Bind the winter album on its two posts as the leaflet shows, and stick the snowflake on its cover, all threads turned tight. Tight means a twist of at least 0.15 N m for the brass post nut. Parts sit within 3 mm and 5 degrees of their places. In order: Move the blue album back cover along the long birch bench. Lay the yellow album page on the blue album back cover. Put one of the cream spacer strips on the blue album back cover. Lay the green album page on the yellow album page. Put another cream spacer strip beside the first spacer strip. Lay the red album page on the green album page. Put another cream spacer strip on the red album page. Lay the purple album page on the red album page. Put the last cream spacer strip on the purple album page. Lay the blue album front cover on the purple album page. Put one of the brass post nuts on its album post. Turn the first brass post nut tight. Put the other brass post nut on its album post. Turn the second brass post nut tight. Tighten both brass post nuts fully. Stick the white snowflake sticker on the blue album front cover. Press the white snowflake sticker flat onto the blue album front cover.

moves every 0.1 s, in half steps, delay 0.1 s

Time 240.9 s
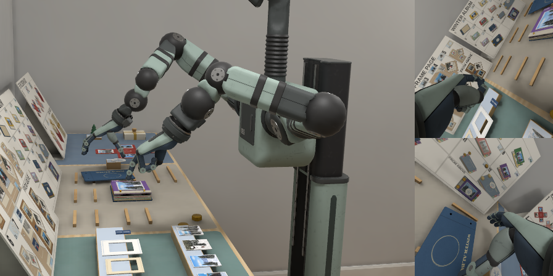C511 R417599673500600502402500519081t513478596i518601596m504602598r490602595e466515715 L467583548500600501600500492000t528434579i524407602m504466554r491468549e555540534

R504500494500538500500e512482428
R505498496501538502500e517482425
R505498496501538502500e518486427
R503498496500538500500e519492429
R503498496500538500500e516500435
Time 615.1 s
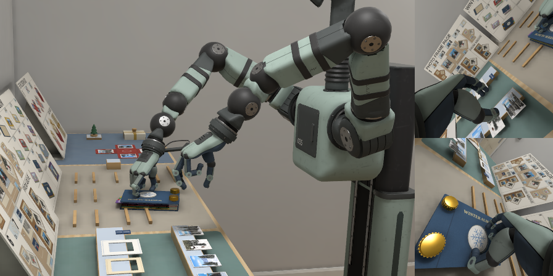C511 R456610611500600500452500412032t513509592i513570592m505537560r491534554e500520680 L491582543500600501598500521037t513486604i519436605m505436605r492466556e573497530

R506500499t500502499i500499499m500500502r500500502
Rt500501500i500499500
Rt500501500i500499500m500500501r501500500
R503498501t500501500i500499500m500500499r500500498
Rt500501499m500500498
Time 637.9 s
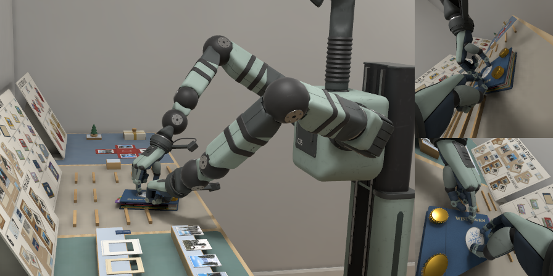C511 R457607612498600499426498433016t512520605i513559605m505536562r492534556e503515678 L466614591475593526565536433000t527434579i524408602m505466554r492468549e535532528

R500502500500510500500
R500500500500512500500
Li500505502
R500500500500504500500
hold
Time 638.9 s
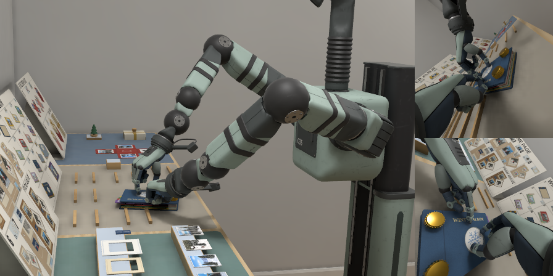C511 R457607612498600499421498439015t513520604i513559605m505536562r492534556e503515676 L466614591475593526565536433000t527434579i524408602m505466554r492468549e535532528

R501498502 Li499505501
R501494502
R501492502499496498500t500495500i500504500
R501494502501488497500t500492500i500507500
R501496502501488497500
R501498502t500496500 Li499506502
R503500501500498500500
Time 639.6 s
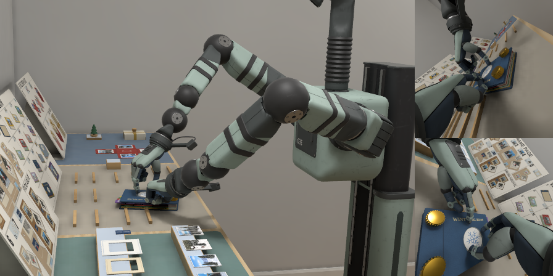C511 R457606612499600499425499434025t513513604i513565605m505536562r492534556e503514678 L466614591475593526565536433000t527434579i524408602m505466554r492468549e535532528

hold
hold
R501504502
R501506502
R501506502
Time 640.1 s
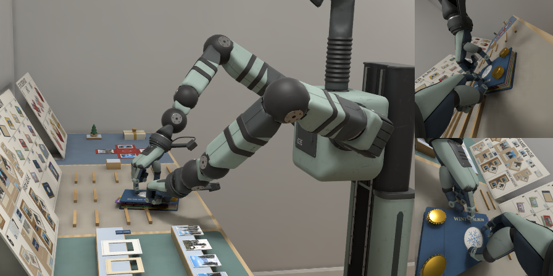C511 R457606612499600499425499434026t513513604i513566605m505536562r492534556e503515678 L466614591475593526565536433000t527434579i524408602m505466554r492468549e535532528

hold
Li499506503
R502500499
hold
Li499506502
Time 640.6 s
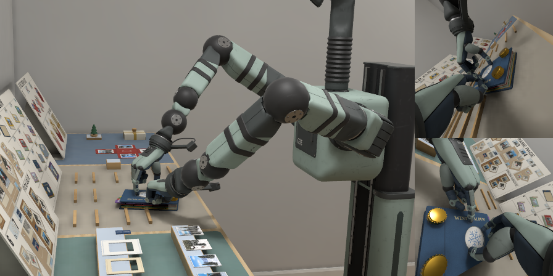C511 R457607612499600499425499434026t513513604i513566605m505536562r492534556e503515678 L466614591475593526565536433000t527434579i524408603m505466554r492468549e535532528

Li499507502
hold
R503502501 Li499506502
Li499504501
R501502502
R501502502 L503504501
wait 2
R501500502t500504500i500497500 Li500505501
hold
Rt500505500i500496500m500500498r500500498
Rt500505500i500496500m500500497 Li500505502
Rt500505500r500500497 Li500506502
Rt500505500i500496500m500500497
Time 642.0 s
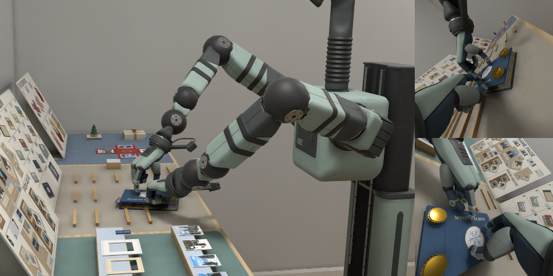C511 R457607612499600499425499434020t513517604i513562605m505537560r492534554e503515678 L467614591475593526565536433000t527434579i524408602m505466554r492468549e535532528

Rr500500498 Li500505502
Rr500501499
Rt500502499i500499499
Rm500500501
Ri500500499r500500501
Rt500501500m500500502
Rt500504500i500498500m500500501
R502500499500502500500i500497500m500500499
R500500500500508500500r500500499
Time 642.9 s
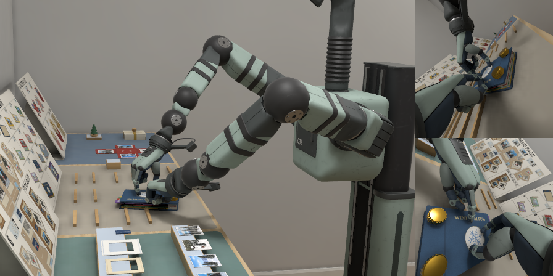C511 R457607612499600499425499434019t513517604i513561605m505536559r492535552e503515678 L467614591475593526565536433000t527434579i524408602m505466554r492468549e535532528

R500500500500510500500 Li500504502
R501500502500512500500i500498500
R499500503500512500500t500503500i500499500
R498500501500512500500t500502500m500500501r500500501 Li500503501
R498500501498508501500i501500500
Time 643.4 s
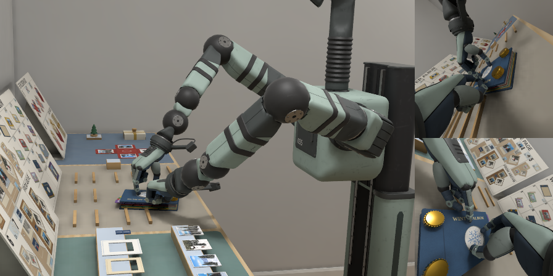C511 R457607612500600500419500442019t512517605i513560605m505536558r492535552e503515675 L467614591475593526565536433000t527434579i524408602m505466554r492468549e535532528

R500500500498504501500t501501499i500501500
Rm500500501r500500501
Rt501500500i500501500m500500504r500499503
Rm500500503 L503504501
Ri500501501 Li499504501
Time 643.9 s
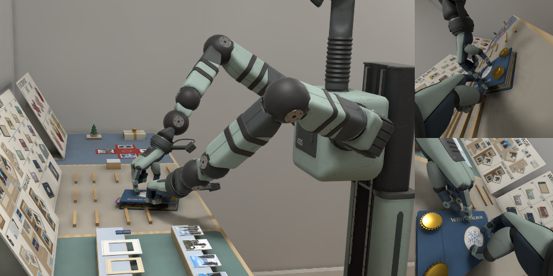C511 R456607612500600499417499444020t512516604i513561605m505536561r492534554e503515675 L467614591475593526565536433000t527434579i524407602m505466554r492468549e535532528

Ri500501500
Rt501501500
R503494501 Li500505501
R503488501500496500500
R502488499500494500500
R503492501500490500500 Li499506502
